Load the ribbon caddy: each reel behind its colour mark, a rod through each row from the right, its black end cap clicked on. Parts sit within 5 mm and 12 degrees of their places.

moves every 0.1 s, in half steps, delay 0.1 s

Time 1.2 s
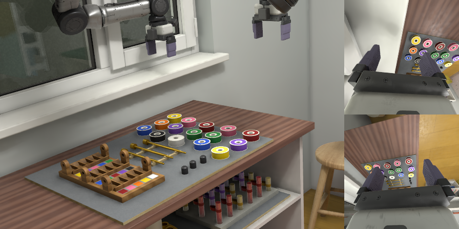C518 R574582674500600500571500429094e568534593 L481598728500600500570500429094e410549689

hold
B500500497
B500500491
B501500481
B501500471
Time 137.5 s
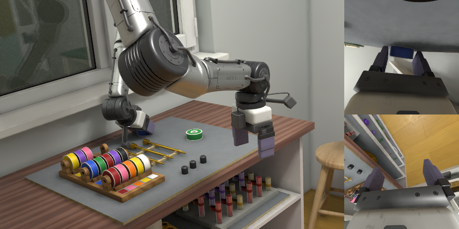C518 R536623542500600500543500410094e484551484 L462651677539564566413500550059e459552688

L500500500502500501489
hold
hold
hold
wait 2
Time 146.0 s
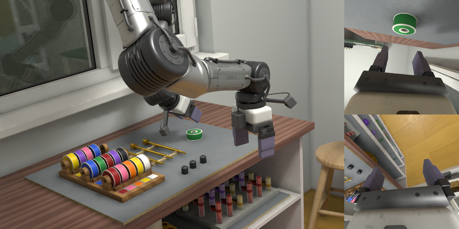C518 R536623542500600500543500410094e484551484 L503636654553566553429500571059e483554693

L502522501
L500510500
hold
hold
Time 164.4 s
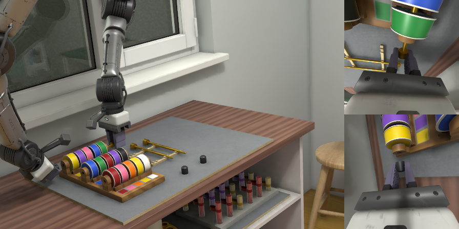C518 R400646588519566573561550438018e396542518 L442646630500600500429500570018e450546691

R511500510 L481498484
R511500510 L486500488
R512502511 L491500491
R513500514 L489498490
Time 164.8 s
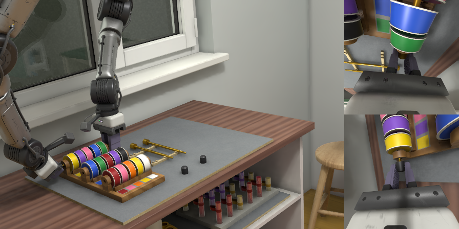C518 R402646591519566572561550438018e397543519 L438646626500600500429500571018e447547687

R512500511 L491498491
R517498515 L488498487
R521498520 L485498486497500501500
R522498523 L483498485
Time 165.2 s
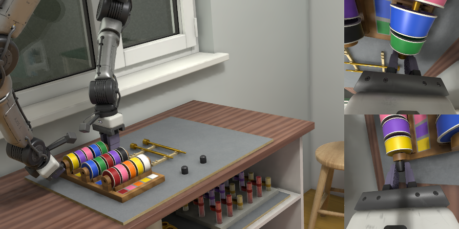C518 R403646591518567572561550438018e398544519 L438646625501600501429500571018e447547686

hold
R522498523
hold
hold
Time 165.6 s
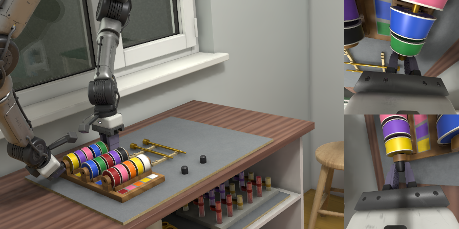C518 R403646592517568572561550438018e398544518 L438647625502600501429500571018e446547686

R515500514 L488496492
R507500508 L494496495
R503500504 L497496496
R500500500501500498510 L499498497498500504510
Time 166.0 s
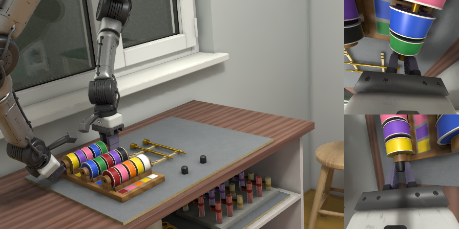C518 R403646592518567572561550438018e398544519 L438646625501600501429500571018e446547686

R500500500500500500507 L498500499499500502507
hold
hold
hold
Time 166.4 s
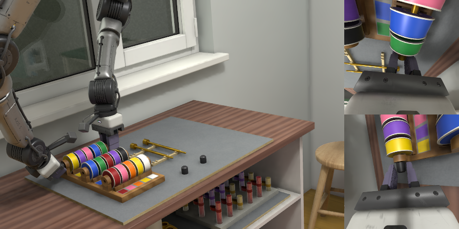C518 R403646592519566572561550438025e398544519 L438646625500600500429500571023e447547686

L502500501
R498500499 L504500502
R490500493 L508500506
R483502485 L512500511
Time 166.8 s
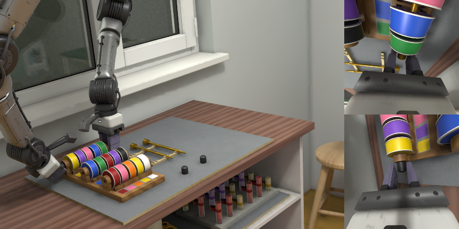C518 R403646592519566572561550438025e398544519 L438646625500600500429500571025e447547687

R479502480 L515502514
R480502481 L515502514
R485502486 L512500513
R489502490 L505500507
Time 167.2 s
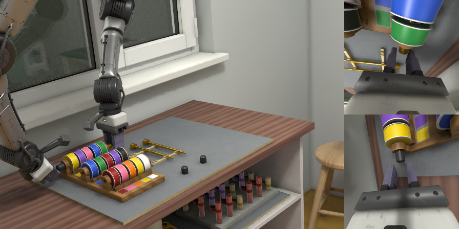C518 R399646588519566572561550438025e397543518 L441646628500600500429500571025e449547689

L503500504
hold
R500500500500500500481 L500500500500500500481
L500500500
hold
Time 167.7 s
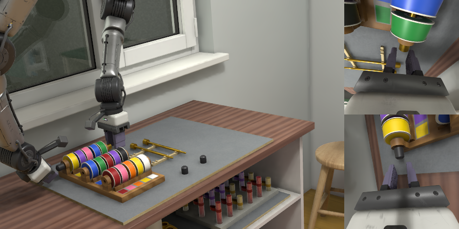C518 R398647587519566572561550438025e396542518 L442646629500600500429500571025e449546690

hold
hold
hold
hold
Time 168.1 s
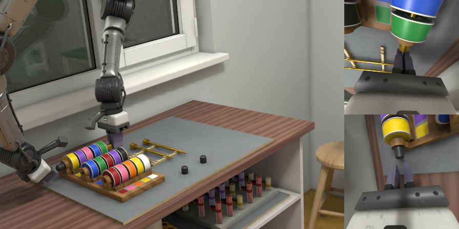C518 R398647587519566572561550438009e396542518 L442646629500600500429500571002e449547690

hold
hold
R501500503 L496500498
R504500505 L496500495
R506500505 L494500495
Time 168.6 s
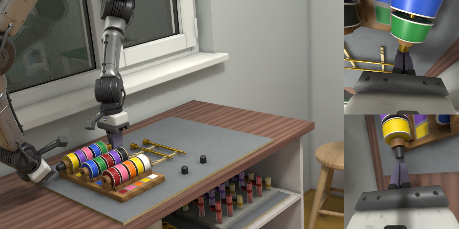C518 R398647587519566572561550438002e396542518 L442646629500600500429500571002e449547690

R506500505 L496500495
R507500508 L494500495
R511500510 L491500491
R514500512 L488500487
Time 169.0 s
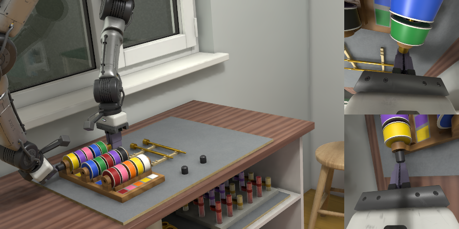C518 R399647588518567572561550438002e397543519 L441647628500600500429500571002e449547689

R520500517 L486500484
R525498522 L480500481
R529498526 L478500477
R533500528 L476500477
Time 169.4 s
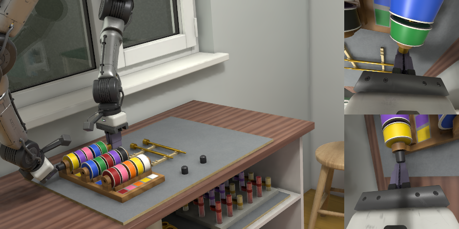C518 R399647589517568572561550438002e397543518 L441647628501600502430500571002e448547689

R535500532 L475500474
hold
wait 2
R529498522 L481500479
R520498513 L487500486
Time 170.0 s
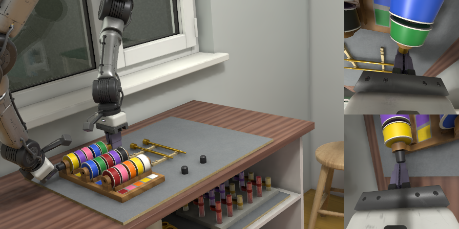C518 R399647589516569571561550438002e397543518 L441646628502600502430500571002e448547688

R511500505 L493500492
R500500500 L497500496
R496500495 L502500501
R493498492 L505496503
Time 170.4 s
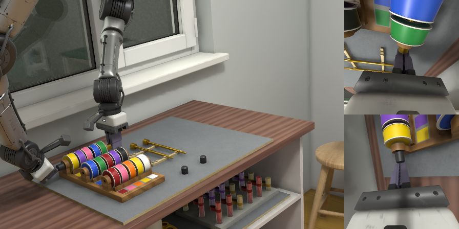C518 R399646588518567572561550438002e397543518 L441647628500600501429500571002e449547689

R488490487 L511484510
R486476484 L515474514500496500500
R489454481 L519472521500484500500
R501434480500498500533 L520478519500472500500
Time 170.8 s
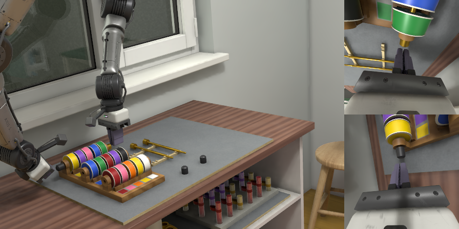C518 R397644586519566572561550438002e395540516 L443643630500600500429500570002e450545693

R524426483496496498500 L520486519500466500500
R547432491491492495500 L516492517500464500500
R573456502488488492500 L516496517500462500500
R589478510487484491500 L516496517500462500500
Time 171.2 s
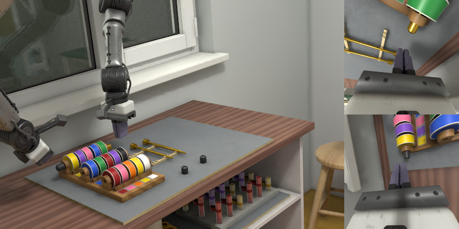C518 R402630583517569571564547439002e391531502 L447640634500600500414500552002e448541697

R597490512484484492500 L518498518501462498500
R596492511484484492500 L516498517501462498500
R594496510484482492500e583554469 L512498515500462500500
R597500507484482492500 L514500516500464500528
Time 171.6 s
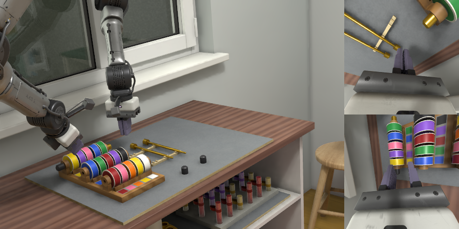C518 R421626585513575564573536442034e402539494 L450639638500600500403500525002e445538698

R598504505484482492500 L517500515500464500500
R594506505484482492500 L514500516500462500500
R595510504484482492500 L514502516500462500500
R597512503484482492500 L515504514500462500500
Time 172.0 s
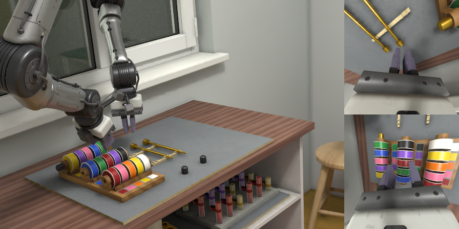C518 R441627587510582556583525449035e420549491 L453639641500600500400500498015e442536698

R597516500484482492500 L515504514500462500500
R596518497484484492500 L514502516500462500500
R597522496483484494500 L514504516500464500500
R594524496483482494500 L515506514500464500500
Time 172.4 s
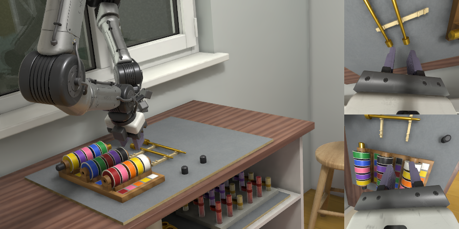C518 R462630587509588547590514458035e437557493 L456640645500600500405500470030e438534698

R595524495484482492500e587518518 L514506516500462500500
R590524495484484492500e583514518 L512506515500462500500
R579530495486486493500 L512510515500466500500
R561534500489490495500 L513516514501470498500
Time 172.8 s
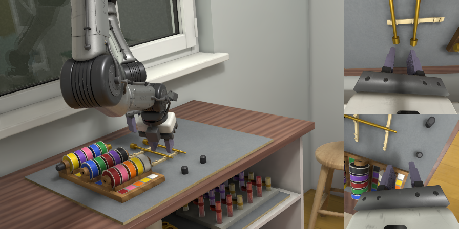C518 R482635586508592538595504469035e455561497 L459641648500600500417500445030e435533696

R538536501495494497500 L508522511500476500500
R517534502 L506526505500482500500
R508526502 L505524503
R504516502 L500518500
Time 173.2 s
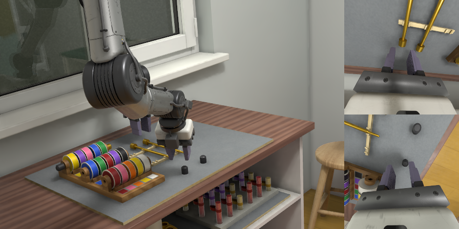C518 R492642586509594533597500474035e463563502 L461645650500600500428500430030e434534693

L499508502
hold
hold
R506512505 L500512500
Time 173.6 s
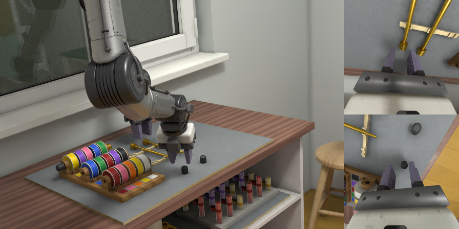C518 R492644587509594534597500474035e464563503 L461648650500600500429500430030e435536691

R514524512 L498522499
R514530512 L500526500
R506532505 L498524499
R500528500 L496520500500502500500
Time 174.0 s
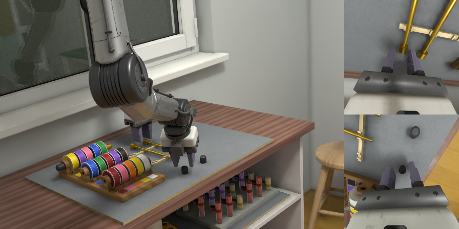C518 R494648588509594534596500474035e465564507 L461652650500600500429500430030e436538690

R500518500 L498512499
R500508500 L502506501
hold
hold
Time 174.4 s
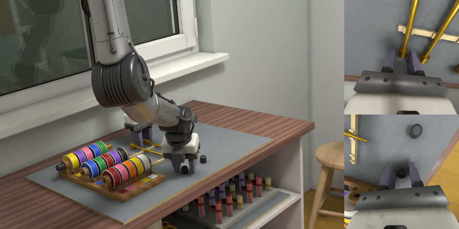C518 R495653589509594534596500474035e466565509 L461655650501600500428500430030e437540688

R500500500498500499475 L498500499500500500479
R500500500
hold
hold
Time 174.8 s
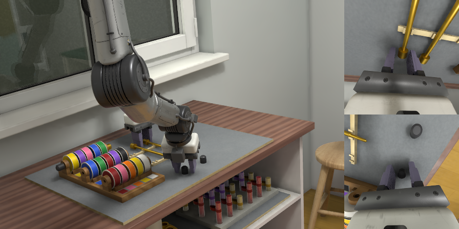C518 R495653589509594533597500474035e466565509 L461655650501600500428500430026e437540688

hold
hold
hold
hold
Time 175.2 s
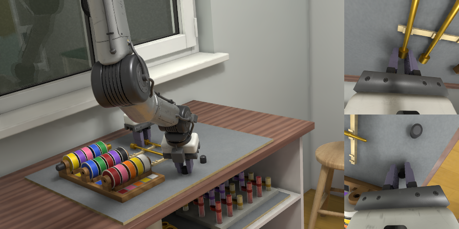C518 R494653588509594533596500474018e466565509 L461655650501600500428500430018e437540688

R500498500 L500498500
R500482500 L500490500
R498462499500498500500 L502480501
R488440496499492493500 L502466501500504500500
R476430494497486485500 L505458498500508500500
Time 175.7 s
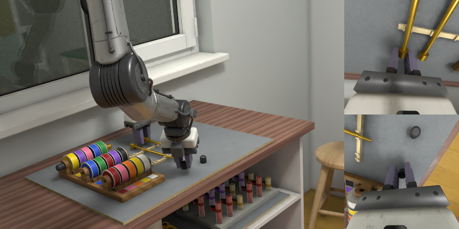C518 R494647588509594533597499475018e465564507 L461652650500600500428500430018e436539689

R463446493493482478500 L509466496500516500500
R460468491493478474500 L513478496500522500500
R458480490492474471500 L519486494500524500500
R456486489492474471500e472492481 L519490494500526500500
